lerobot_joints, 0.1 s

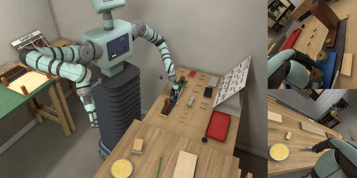R joints 30 114 -28 118 -122 73 -136, 398 -466 419, 0 0 -100, 87 -50 0, 81, tips 13 -10 103, 18 89 104, 3 90 105. L joints 1 55 -38 109 37 -46 41, 346 277 41, 0 0 -100, -94 34 0, 22, tips 12 -20 104, 20 -55 105, 6 -55 105. Torso joints 432. Base. Camera 972 -768 1081, -55 54 -63, 72 69 -5
{"right_j1.pos": 30.0, "right_j2.pos": 113.6, "right_j3.pos": -27.8, "right_j4.pos": 117.8, "right_j5.pos": -121.6, "right_j6.pos": 73.2, "right_j7.pos": -136.5, "right_grip.pos": 100, "right_thumb_x.pos": 12.6, "right_thumb_y.pos": -10.4, "right_thumb_z.pos": 103.3, "right_index_x.pos": 17.8, "right_index_y.pos": 89.0, "right_index_z.pos": 104.3, "right_middle_x.pos": 3.4, "right_middle_y.pos": 89.6, "right_middle_z.pos": 105.3, "left_j1.pos": 0.6, "left_j2.pos": 54.8, "left_j3.pos": -37.6, "left_j4.pos": 109.3, "left_j5.pos": 36.9, "left_j6.pos": -46.3, "left_j7.pos": 41.3, "left_grip.pos": 28, "left_thumb_x.pos": 12.4, "left_thumb_y.pos": -20.0, "left_thumb_z.pos": 104.5, "left_index_x.pos": 20.3, "left_index_y.pos": -55.5, "left_index_z.pos": 105.4, "left_middle_x.pos": 5.7, "left_middle_y.pos": -54.6, "left_middle_z.pos": 105.3, "t1.pos": 432.1, "forward.pos": 0.0, "left.pos": 0.0, "turn_left.pos": 0.0}

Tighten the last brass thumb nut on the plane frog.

{"right_j1.pos": 30.1, "right_j2.pos": 113.5, "right_j3.pos": -27.8, "right_j4.pos": 117.6, "right_j5.pos": -121.6, "right_j6.pos": 73.3, "right_j7.pos": -136.7, "right_grip.pos": 100, "right_thumb_x.pos": 12.6, "right_thumb_y.pos": -10.3, "right_thumb_z.pos": 103.3, "right_index_x.pos": 17.8, "right_index_y.pos": 89.0, "right_index_z.pos": 104.3, "right_middle_x.pos": 3.4, "right_middle_y.pos": 89.6, "right_middle_z.pos": 105.3, "left_j1.pos": -6.4, "left_j2.pos": 39.8, "left_j3.pos": -27.1, "left_j4.pos": 112.2, "left_j5.pos": 24.3, "left_j6.pos": -67.8, "left_j7.pos": 64.2, "left_grip.pos": 33, "left_thumb_x.pos": 13.4, "left_thumb_y.pos": -18.0, "left_thumb_z.pos": 104.5, "left_index_x.pos": 20.3, "left_index_y.pos": -58.4, "left_index_z.pos": 105.4, "left_middle_x.pos": 5.3, "left_middle_y.pos": -56.9, "left_middle_z.pos": 105.3, "t1.pos": 431.4, "forward.pos": 0.1, "left.pos": 0.0, "turn_left.pos": 0.0}
